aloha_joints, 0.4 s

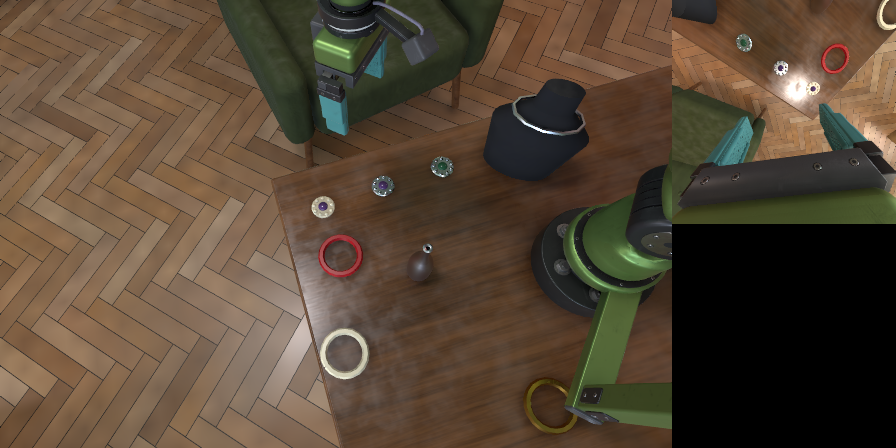R joints -3 15 0 92 -26 88 -23, 406 20 227, -2 0 -100, 0 100 0, 94. Camera 230 342 675, 23 -30 -93, -88 -48 -6
[-0.049, 0.260, 0.002, 1.607, -0.452, 1.540, -0.401, 1.00]

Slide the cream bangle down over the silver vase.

[-0.152, 0.326, 0.055, 1.639, -0.464, 1.602, -0.289, 1.00]
